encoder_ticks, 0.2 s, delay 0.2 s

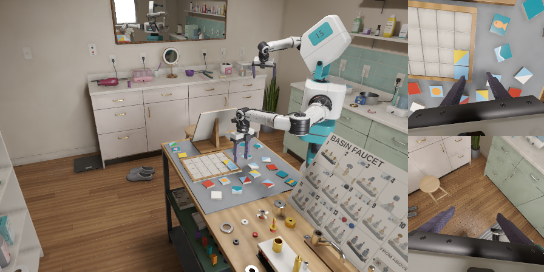R joints 149 23 -133 90 -60 104 -49, 441 -283 337, 0 -50 -87, -100 0 0, 128. L joints 114 78 -120 107 93 -85 -5, 395 429 65, -3 2 -100, -52 -85 0, 64. Torso joints 373. Base. Camera 101 1706 850, 33 -83 -45, -93 -38 1
3741,2308,532,3074,1368,3229,1494,128,3349,2935,680,3260,3101,1085,1997,64,373,0,0,2048

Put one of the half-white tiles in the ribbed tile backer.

3741,2308,532,3076,1368,3228,1495,128,3379,2945,655,3453,3134,1052,2485,64,373,0,0,2048
